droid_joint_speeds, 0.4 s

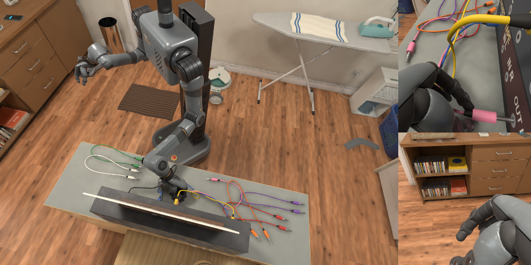R joints -6 21 -19 135 -14 -96 104, 484 -254 169, 46 30 -83, 32 -93 -16, 11, tips 17 27 124, 25 65 125, 6 44 75, -13 40 67. L joints -6 9 20 101 -27 -98 146, 354 574 35, 40 41 -82, 89 -38 24, 0, tips 14 -37 121, 25 -59 124, 6 -45 64, -14 -43 57. Torso joints 713. Base. Camera 456 823 1076, -32 -41 -85, -83 56 5

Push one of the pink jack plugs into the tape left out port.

[0.00, 0.00, 0.00, 0.00, 0.00, 0.00, 0.00, 0.88, 0.000, 0.000, 0.000, 0.000, 0.000, 0.000, 0.000, 0.000, 0.000, 0.000, 0.000, 0.000, -0.03, -0.01, 0.00, 0.02, 0.00, 0.01, 0.00, 1.00, 0.000, 0.000, 0.000, 0.000, 0.000, 0.000, 0.000, 0.000, 0.000, 0.000, 0.000, 0.000, 0.000, 0.000, 0.000, 0.000]
